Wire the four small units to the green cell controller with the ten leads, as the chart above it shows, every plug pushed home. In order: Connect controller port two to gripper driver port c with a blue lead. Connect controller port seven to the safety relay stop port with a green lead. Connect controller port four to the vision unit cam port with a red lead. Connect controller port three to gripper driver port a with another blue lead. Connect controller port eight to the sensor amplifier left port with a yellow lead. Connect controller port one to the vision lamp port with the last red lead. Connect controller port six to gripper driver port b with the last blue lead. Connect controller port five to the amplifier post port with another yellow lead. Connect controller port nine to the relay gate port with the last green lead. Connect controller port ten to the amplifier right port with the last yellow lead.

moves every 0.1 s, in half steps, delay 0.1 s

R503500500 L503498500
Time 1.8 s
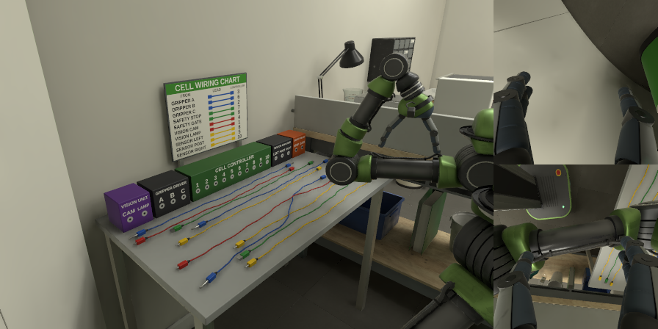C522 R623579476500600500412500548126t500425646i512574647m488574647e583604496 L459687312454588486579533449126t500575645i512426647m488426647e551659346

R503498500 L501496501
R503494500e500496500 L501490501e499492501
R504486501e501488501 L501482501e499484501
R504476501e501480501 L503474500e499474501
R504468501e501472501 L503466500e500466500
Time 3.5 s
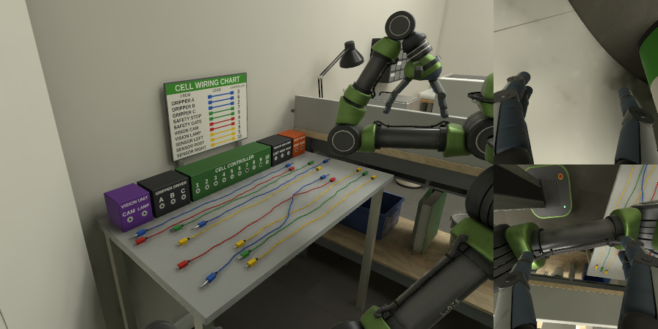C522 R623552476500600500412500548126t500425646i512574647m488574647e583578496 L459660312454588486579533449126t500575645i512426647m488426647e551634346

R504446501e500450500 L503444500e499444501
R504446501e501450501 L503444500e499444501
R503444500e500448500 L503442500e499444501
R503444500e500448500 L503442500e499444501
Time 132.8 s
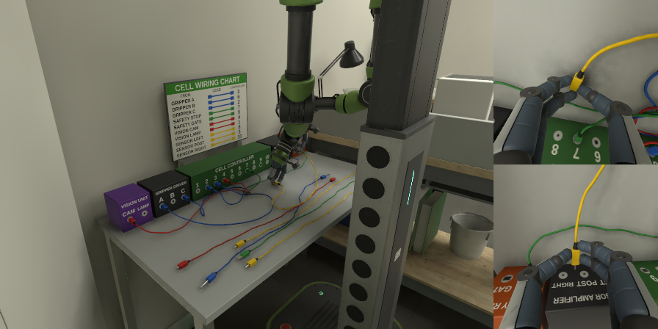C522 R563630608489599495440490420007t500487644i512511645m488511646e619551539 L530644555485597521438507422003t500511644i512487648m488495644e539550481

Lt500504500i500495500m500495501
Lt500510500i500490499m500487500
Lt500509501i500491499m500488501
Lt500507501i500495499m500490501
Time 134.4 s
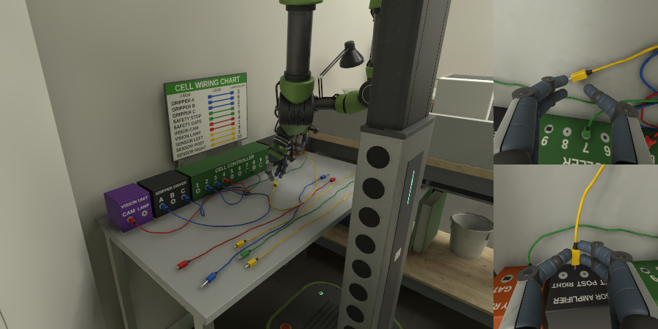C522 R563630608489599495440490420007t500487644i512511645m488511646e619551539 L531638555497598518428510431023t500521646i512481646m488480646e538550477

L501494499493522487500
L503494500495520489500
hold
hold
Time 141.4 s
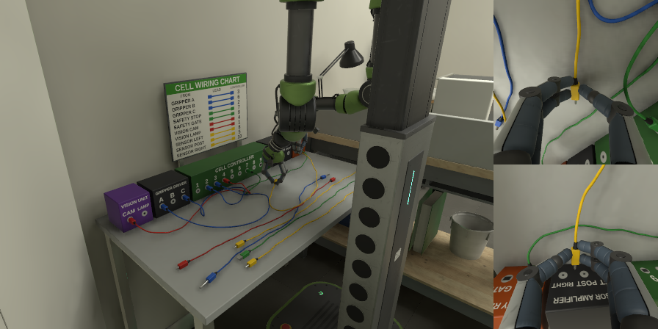C522 R563630608489599495440490420007t500487644i512511646m488511646e619551539 L530642551509600503405507531007t500512644i512489646m488487646e537551465

L500486497
L500492497t500495498
hold
hold
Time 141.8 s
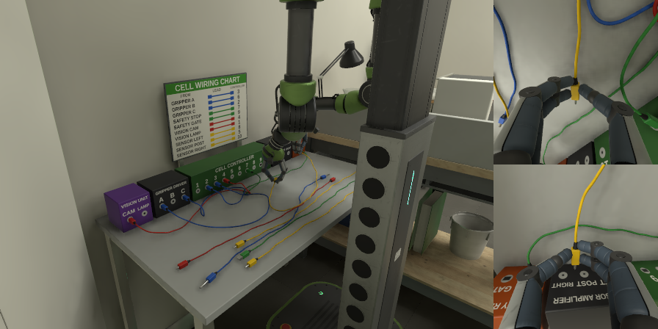C522 R563630608489599495440490420007t500487644i512511646m488511646e619551539 L530640551509600503405507531007t500512644i512489646m488487646e537551463

hold
L500496503500492500500i500505499
L498494507500482500500
L496492513500474500500
L495492515500468500500
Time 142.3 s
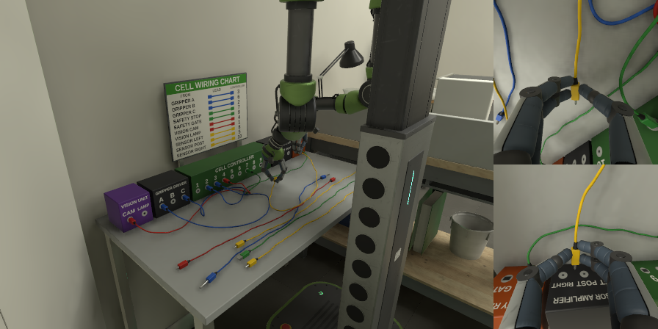C522 R563630608489599495440490420007t500487644i512511646m488511646e619551539 L530639552509600504404507527007t500512644i512489646m488487646e537551464

L494492517499466499500
L494492517499464499500i500504498m500504499
L495490518499464499500t500496498
L495490518500462500500
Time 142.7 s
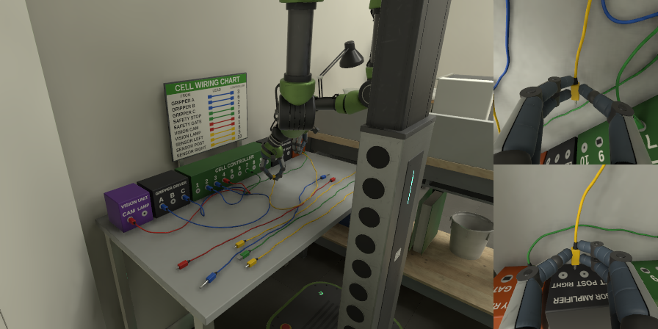C522 R563630608489599495440490420007t500487644i512511646m488511646e619551539 L529638555509600505401508508007t500512644i512489646m488487646e537551469

L495490518500462500500
L494490517500464500500t500495498
L494490517499464499500i500505498m500505498
L494490517500464497500t500494498
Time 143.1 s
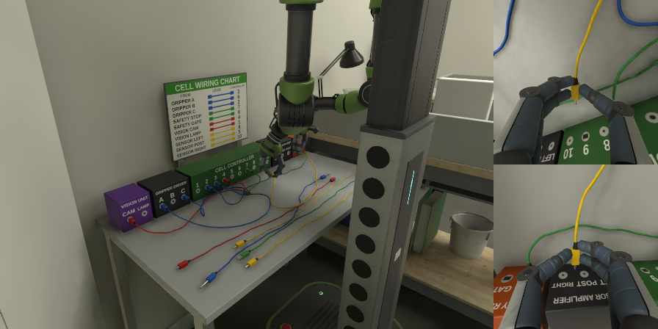C522 R563630608489599495440490420007t500487644i512511646m488511646e619551539 L528637558508599507401508488007t500513644i512489646m488487646e537551474

L494490517500464497500
L494490517501464499500
L494492517500464500500
L491494520500466500500
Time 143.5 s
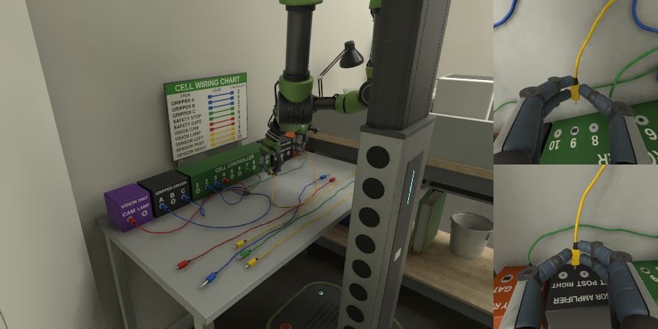C522 R563630608489599495440490420007t500487644i512511646m488511646e619551539 L527635561507599508406510468007t500513644i512489646m488487646e537550479

L488496517499470499500
L486500517499472499500
L483502517499474499500
L481504518500476500500
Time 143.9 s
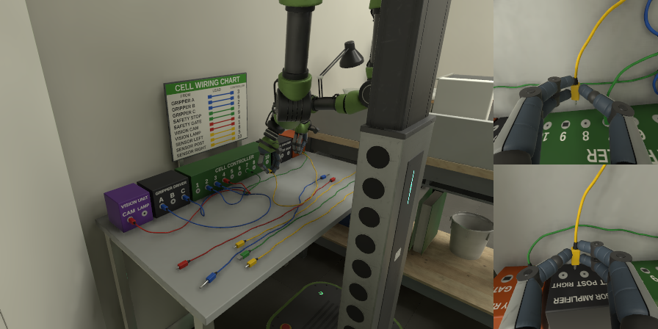C522 R563630608489599495440490420007t500487644i512511646m488511646e619551539 L525635564506599509412510453007t500513644i512489646m488487646e537549485

L481506518500476500500
L481506518500476500500
L483506517501478499500
L484504515501482499500
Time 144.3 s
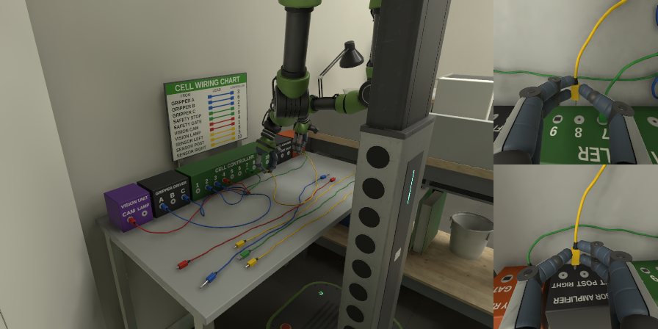C522 R563630608489599495440490420007t500487644i512511646m488511646e619551539 L522636567505599510419510442007t500513644i512489646m488487646e536548491

L489502508500488500500
L494500506500492500500
hold
hold
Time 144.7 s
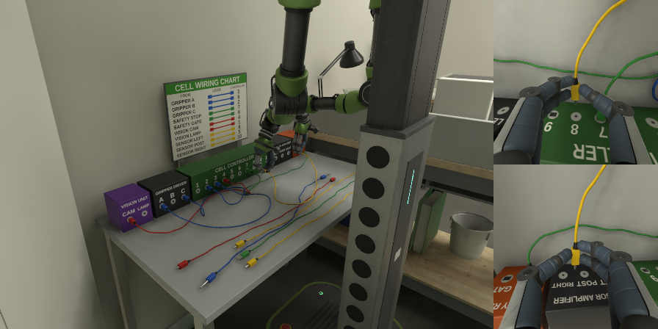C522 R563630608489599495440490420007t500487644i512511646m488511646e619551539 L520637569505599510424510436007t500513644i512489646m488487646e535546494

hold
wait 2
L494500503
L490500507
L484498512501500501500
